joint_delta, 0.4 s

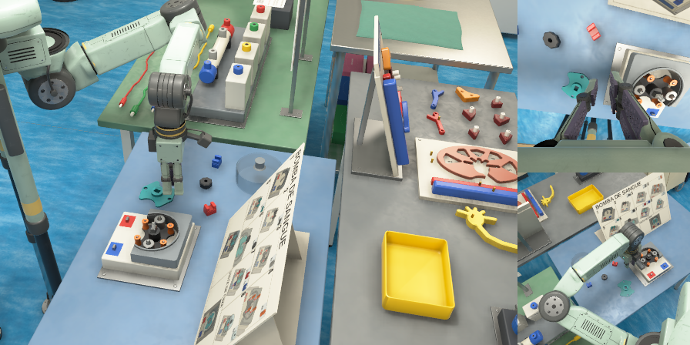R joints 2 108 77 120 69 91 -95, 389 -367 109, 0 -1 -100, -49 -87 1, 20. Torso joints 616. Base. Camera 41 -1254 975, 41 63 -66, 86 -50 6

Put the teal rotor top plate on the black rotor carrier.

R373466496660522473481500 B500500500
